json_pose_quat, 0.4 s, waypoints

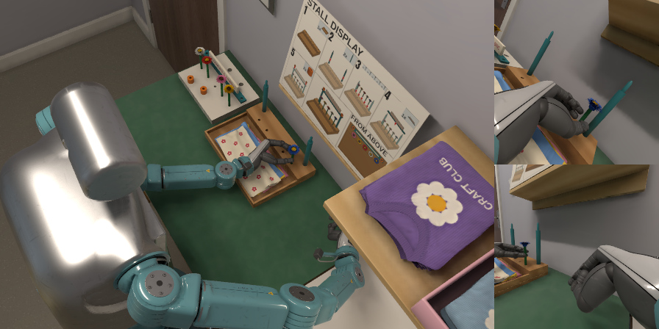R 611 -190 77, 8 74 -67, 90 24 37, 0, tips 21 44 80, 18 47 124, 6 44 75. L 626 55 83, 78 -60 -20, -61 -79 -4, 17, tips 16 -31 125, 21 -63 126, 4 -63 126. Base. Camera 64 -550 1399, 28 42 -86, 85 -53 2
{"right": {"position": [0.611, -0.190, 0.077], "rotation": [0.188, -0.500, -0.764, -0.362], "gripper": 0.000, "thumb": [0.021, 0.044, 0.080], "index": [0.018, 0.047, 0.124], "middle": [0.006, 0.044, 0.075]}, "left": {"position": [0.626, 0.055, 0.083], "rotation": [0.191, 0.728, -0.263, 0.603], "gripper": 0.017, "thumb": [0.016, -0.031, 0.125], "index": [0.021, -0.063, 0.126], "middle": [0.004, -0.063, 0.126]}, "base": [0.000, 0.000, 0.000]}

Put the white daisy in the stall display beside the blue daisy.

{"right": {"index": [0.018, 0.047, 0.125]}, "left": {"position": [0.621, 0.058, 0.084], "thumb": [0.015, -0.031, 0.125]}}
